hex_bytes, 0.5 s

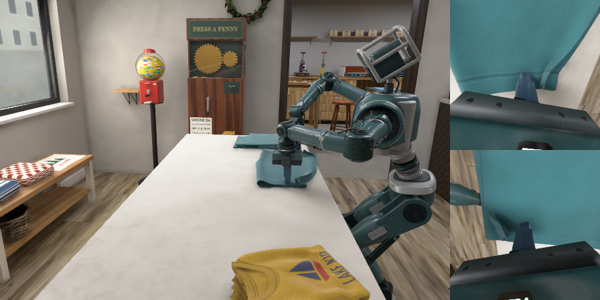R 375 477 1647, 8 99 -7, -98 7 -16, 0. L 251 476 1251, 8 99 6, 95 -6 -31, 0. Base. Camera 1296, 0 27 96, 100 0 0

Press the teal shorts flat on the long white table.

7FB7DF8307F67FC801E1B8068278247F87E67FCE1B800800800
